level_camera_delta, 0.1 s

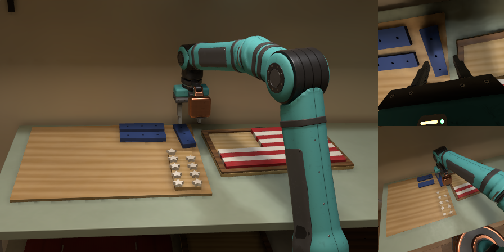R 36 745 1629, 0 100 3, 97 0 23, 57. Camera 823, 2 43 90, 100 -5 0

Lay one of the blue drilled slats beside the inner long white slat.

R486526497500500500500
